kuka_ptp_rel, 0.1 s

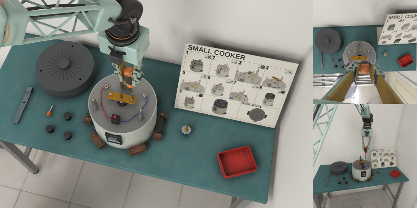R joints 34 35 89 1 55 -24, 724 -456 1123, 2 0 -100, -18 -98 0, 31. Torso joints 146. Base. Camera 168 -679 2141, 43 10 -90, 24 -97 0

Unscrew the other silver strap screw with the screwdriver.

PTP_REL {A1 -0.16, A2 -0.03, A3 0.00, A4 -0.25, A5 -0.05, A6 8.96}
GRIP(0.2)
